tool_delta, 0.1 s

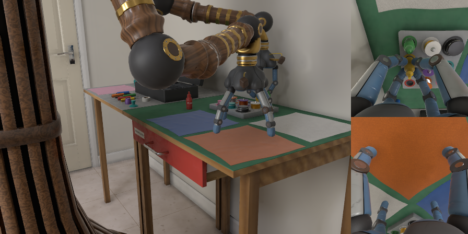R 211 275 936, 0 100 0, -49 0 87, 195, tips 0 -110 179, 109 0 179, 0 109 179, -109 0 179. L 338 248 1250, 0 100 0, -28 0 -96, 21, tips 0 21 178, 21 1 178, 0 -20 178, -20 1 178. Base. Camera 1134, -1 26 97, 100 3 0

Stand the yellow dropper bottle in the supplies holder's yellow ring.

R500500500500500500500 L500500503500500500485t500495497i492499495m500508496r507501496
